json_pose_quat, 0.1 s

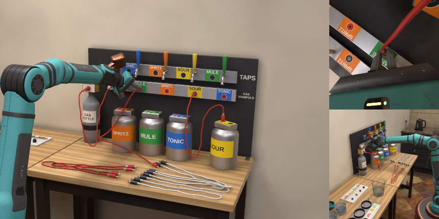R 871 -373 1075, 68 -63 -38, 19 65 -74, 14. Camera -1211 -558 1493, 97 2 -24, 3 -100 3
{"arm": {"position": [0.871, -0.373, 1.075], "rotation": [0.375, -0.075, 0.826, -0.414], "gripper": 0.014}}

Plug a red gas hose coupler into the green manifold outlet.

{"arm": {"position": [0.882, -0.375, 1.073], "rotation": [0.371, -0.077, 0.828, -0.414], "gripper": 0.000}}
